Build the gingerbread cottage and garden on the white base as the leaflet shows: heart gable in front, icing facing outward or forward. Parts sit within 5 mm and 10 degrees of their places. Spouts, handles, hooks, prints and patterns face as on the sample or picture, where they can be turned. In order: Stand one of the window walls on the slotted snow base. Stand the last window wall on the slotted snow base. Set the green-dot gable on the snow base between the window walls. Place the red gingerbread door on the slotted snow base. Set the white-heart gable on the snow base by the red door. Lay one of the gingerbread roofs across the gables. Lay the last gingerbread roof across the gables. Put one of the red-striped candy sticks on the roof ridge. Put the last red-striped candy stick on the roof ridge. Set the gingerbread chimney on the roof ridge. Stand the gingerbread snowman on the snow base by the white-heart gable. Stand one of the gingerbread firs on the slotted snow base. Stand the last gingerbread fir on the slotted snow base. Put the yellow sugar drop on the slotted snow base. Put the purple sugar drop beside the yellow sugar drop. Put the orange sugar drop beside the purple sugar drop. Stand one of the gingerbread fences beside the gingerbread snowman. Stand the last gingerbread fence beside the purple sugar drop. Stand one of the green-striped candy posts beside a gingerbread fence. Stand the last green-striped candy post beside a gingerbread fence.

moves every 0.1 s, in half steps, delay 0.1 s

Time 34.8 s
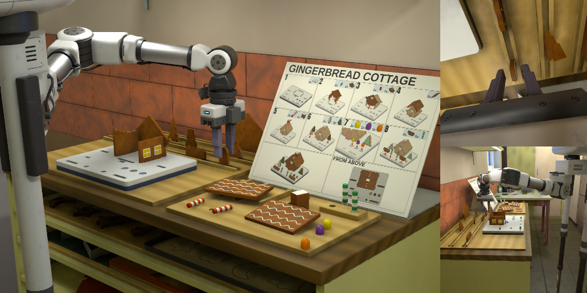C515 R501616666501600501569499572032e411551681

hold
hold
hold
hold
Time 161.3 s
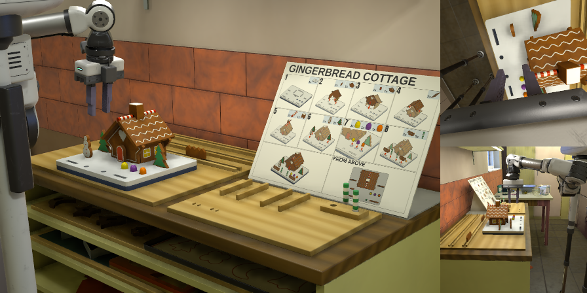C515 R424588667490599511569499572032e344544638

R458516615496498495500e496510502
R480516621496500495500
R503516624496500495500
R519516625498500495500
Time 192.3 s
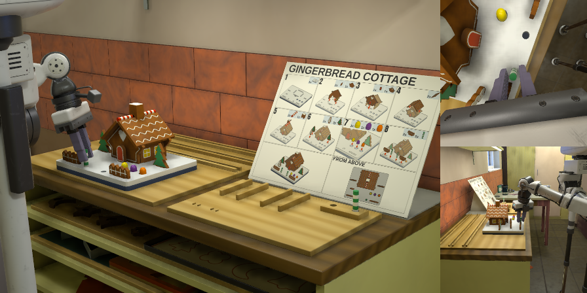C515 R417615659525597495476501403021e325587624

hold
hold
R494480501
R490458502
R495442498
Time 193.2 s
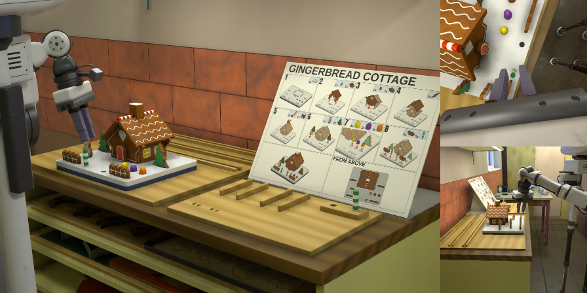C515 R422600655525597494473501404028e327579628

R614488440500512500500
R617494439500512500500
R619498438500512500500
R619498438500512500500e614470569
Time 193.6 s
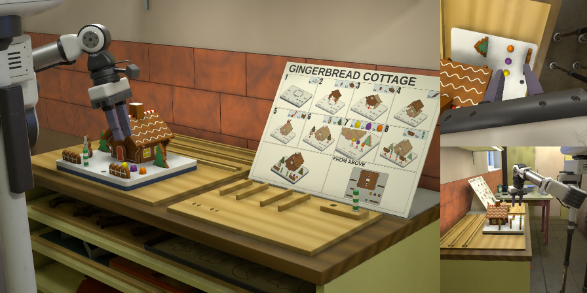C515 R446598642524597492465501406035e343571644

R617498439500512500500e624472561
R618498441500512500500
R618498441499512498500
R620498440499512498500
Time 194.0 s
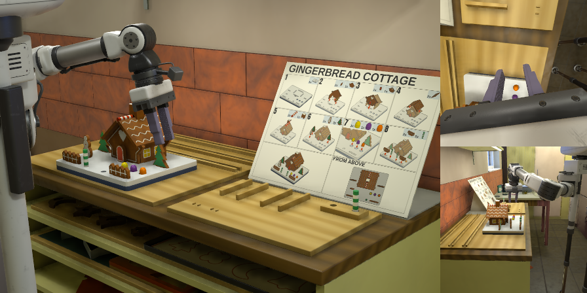C515 R471598629522597490456501410035e369564657

R620498440499512498500
R620498440502512499500
R618498441502510499500
R620496440499510498500
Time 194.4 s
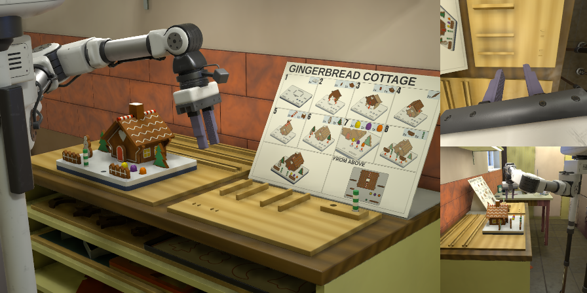C515 R496597616521597488449501414035e398558660

R620496440499512498500
R620496440499512498500
R621498442499512498500
R619498442501512497500
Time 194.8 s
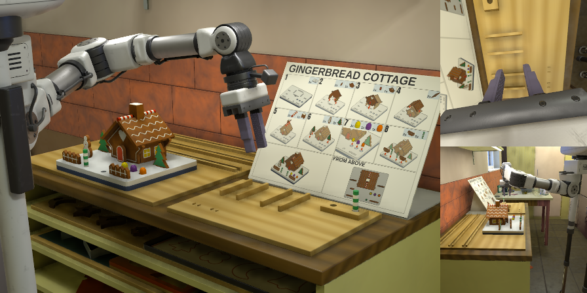C515 R521596602521597485442500419035e426554655

R619498442501512497500
R621502442499512498500
R619508442499512498500
R606518448501510497500
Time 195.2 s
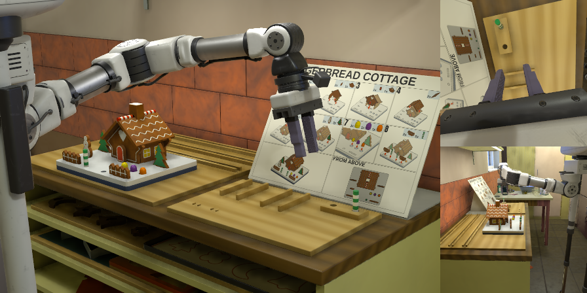C515 R543595591520597483435500424035e451554641

R590528455501508497500
R561534470
R535534484
R514522498
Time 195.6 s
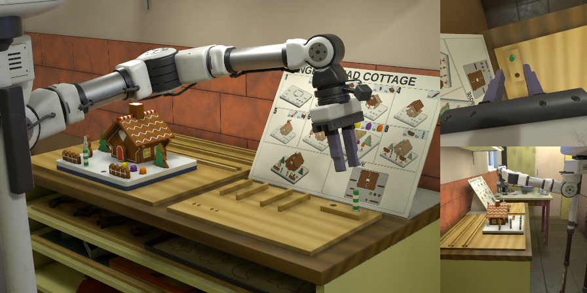C515 R562601580519597482431501428035e467557626

hold
hold
hold
hold
R503514497
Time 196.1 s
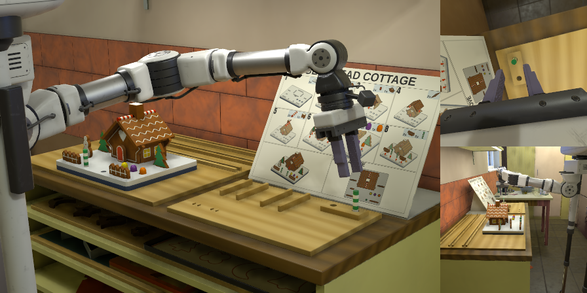C515 R563603580520596483431501427035e468559625

R506532493
R508550490500502500500
R510556489
R508550490
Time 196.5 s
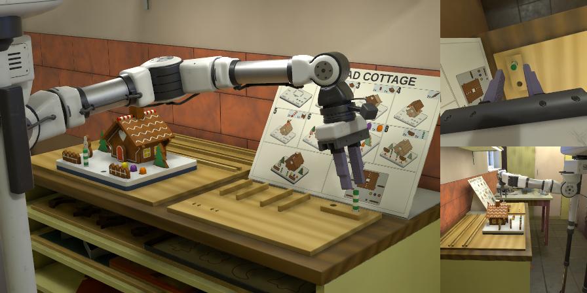C515 R564610578520596482431501428035e469562625

R506534495
R504518498
hold
hold
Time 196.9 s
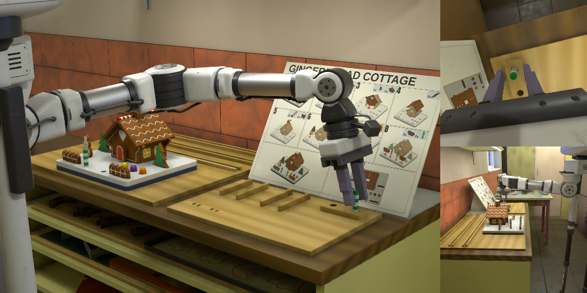C515 R565617577520596482431501428035e470566624

R500500500500500500472
hold
hold
hold
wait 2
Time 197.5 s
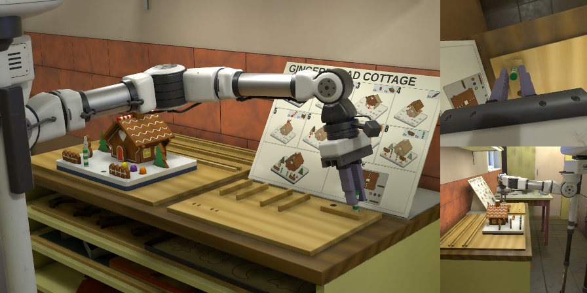C515 R565617577520596482431501428013e470566623

hold
hold
R498478501500500500496
R495458502
R473446514
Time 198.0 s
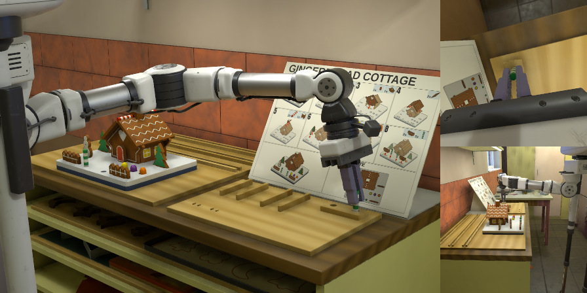C515 R565617577520596482431501428010e470565624

R445448529
R415454545e432482574
R394468552
R383480557
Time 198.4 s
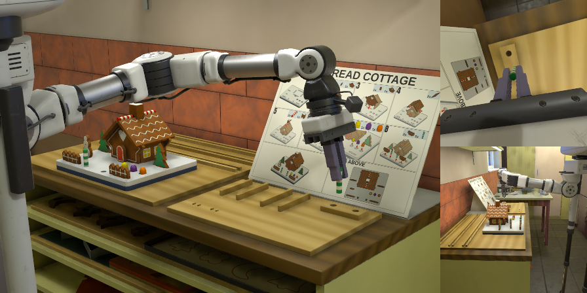C515 R555605583520596483431502428010e462560633

R381488558
R382490559
R382492559
R380492560
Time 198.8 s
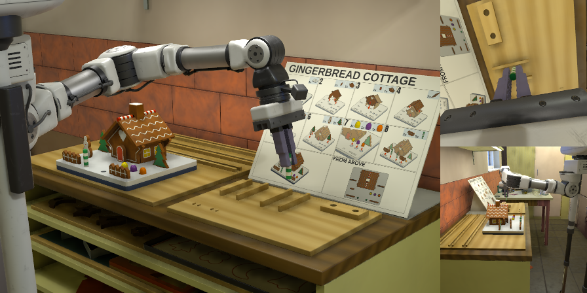C515 R531601595520596483431502428010e440558649

R380492560
R379490558
R381490558e374518526
R382490559
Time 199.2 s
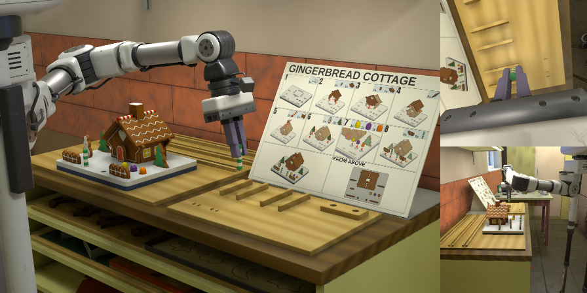C515 R506600608520596483431502428010e414559659

R382492559
R382492559
R382492559
R382490559
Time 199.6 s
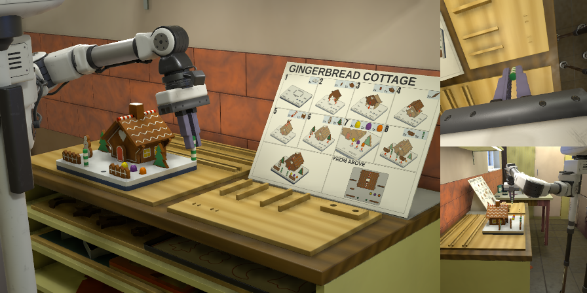C515 R481598620520596483431502428010e387563660

R382490559
R380492560
R382494559
R384506559e392526439
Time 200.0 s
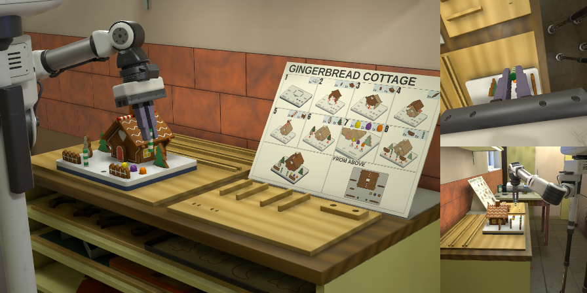C515 R457596633520597483431501428010e360569653

R389520556e394510429
R409542545
R434558534
R467560519
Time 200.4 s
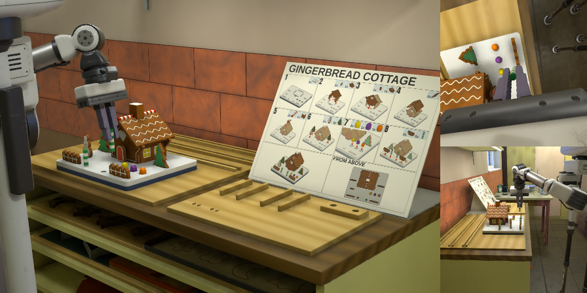C515 R434600644519597483431501428010e338574640

R486546508
R498524501
R500508500
hold
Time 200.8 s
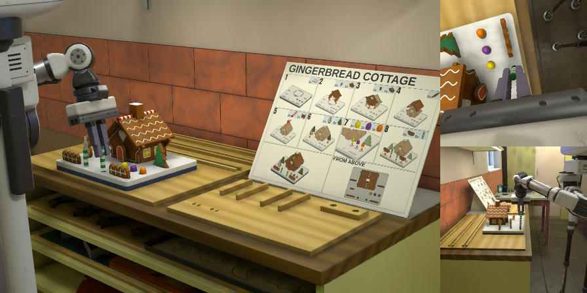C515 R430609647519597483431501428010e334581636

hold
R500502500
R500506500
R500510500
R500510500
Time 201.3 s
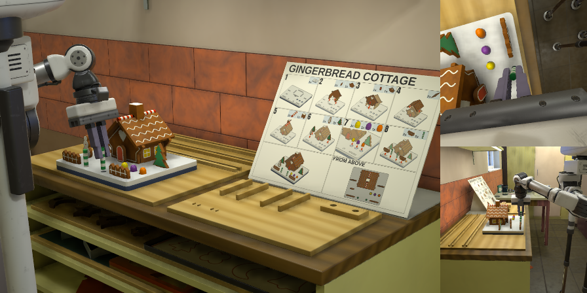C515 R430611647519597483431501428010e334581636

R501508502
R501508502
R500508500
R499510498
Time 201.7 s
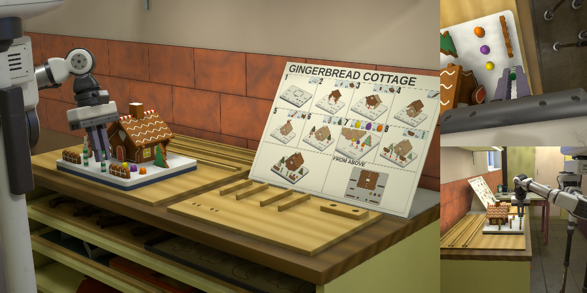C515 R430613647519597483431501428010e334582636

R500510500
R500510500
R500508500
hold
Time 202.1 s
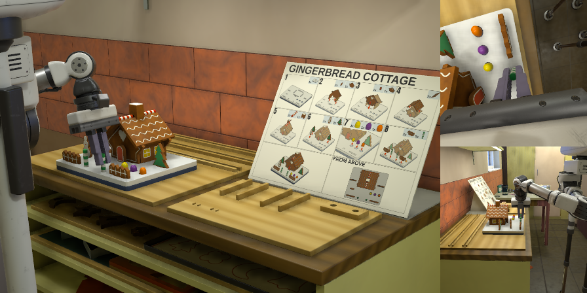C515 R430615647519597483431501428010e334583635

hold
R500502500500500500511
hold
hold
hold
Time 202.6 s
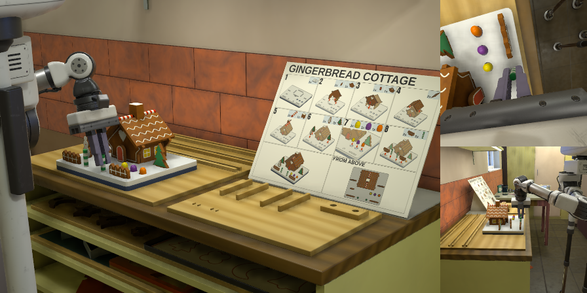C515 R430615647519597483431501428010e334584635

hold
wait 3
R495478504
R493454508500502500500
R492428510504510500500e500436504
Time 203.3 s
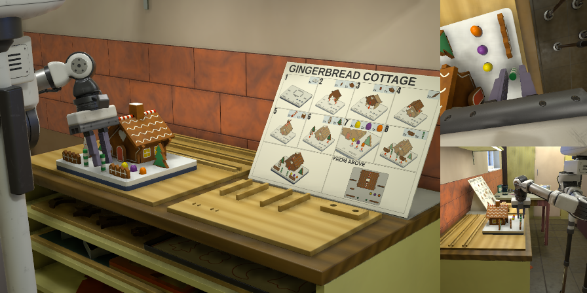C515 R429613647519597483431501428021e334583635

R497410508509520500540
R507398501515542504540e519386513
R517396494520562506540e533372514
R526400490524572509540e542372510
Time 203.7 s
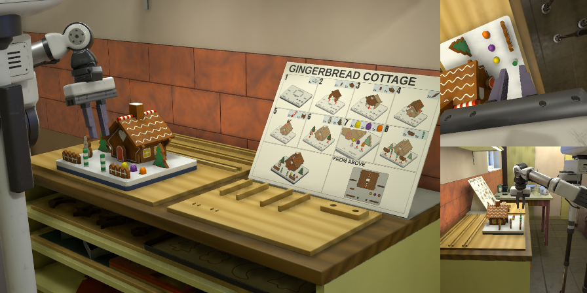C515 R429596648515598486420504440027e336567637

R529414487522574510540e551408516
R527440488517568510540e549436515
R521466493513556510540e535446504
R514496496508536507500e520466500
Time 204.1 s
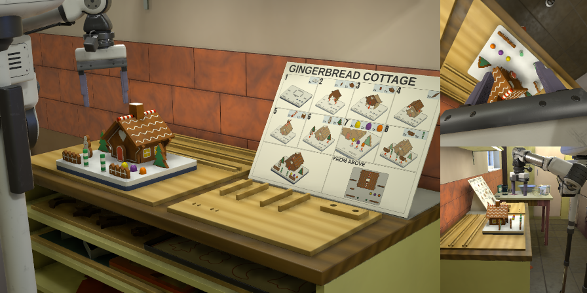C515 R435578646504600497401504489084e345546640

R507516497503518503500
R504518498
R500508500500502500500
hold
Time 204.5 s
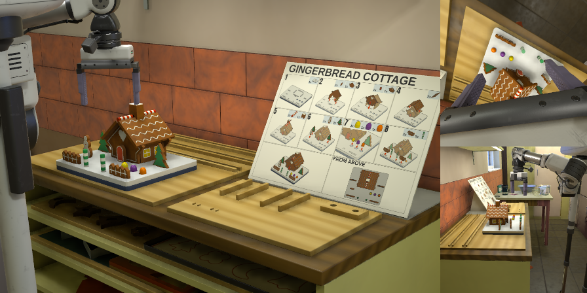C515 R437579645501600501400501506110e348542640

R500500500
hold
hold
hold
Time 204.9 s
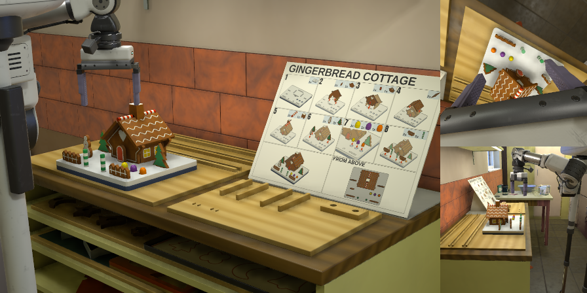C515 R437579645500600501400500507110e348542641

hold
hold
hold
hold
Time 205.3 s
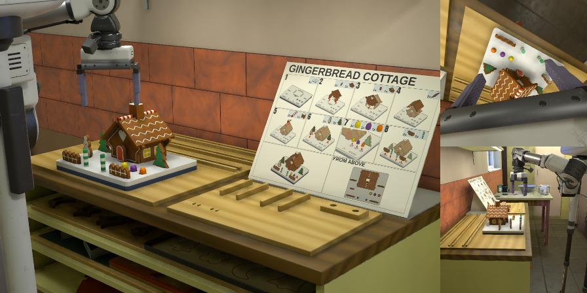C515 R437579645500600501400500507110e348542641

done
